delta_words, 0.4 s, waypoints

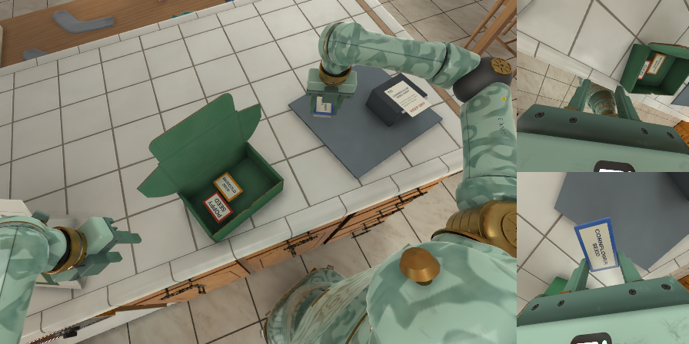R 148 596 464, 0 100 1, 99 0 -14, 51. L -303 546 90, 20 97 17, 74 -26 62, 45. Base. Camera 1648, -5 91 42, 100 5 0

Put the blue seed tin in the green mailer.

R left 108 up 1 near 112 ccw 27 close 12 L right 0 B500500500
